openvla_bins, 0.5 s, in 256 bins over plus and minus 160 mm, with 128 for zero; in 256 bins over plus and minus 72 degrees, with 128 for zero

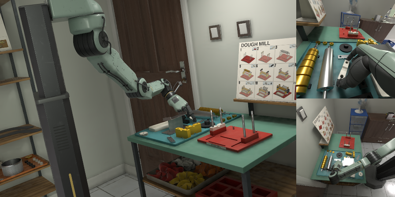R 255 110 1871, 58 77 24, 17 17 -97, 52, tips 20 7 149, 19 104 150, 8 53 78, -14 50 70. Base. Camera 1300, -16 -97 -20

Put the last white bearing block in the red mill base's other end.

127 79 101 126 119 126 83 128 128 128 128 128 128 128 129 127 128 129 127 128 128 128
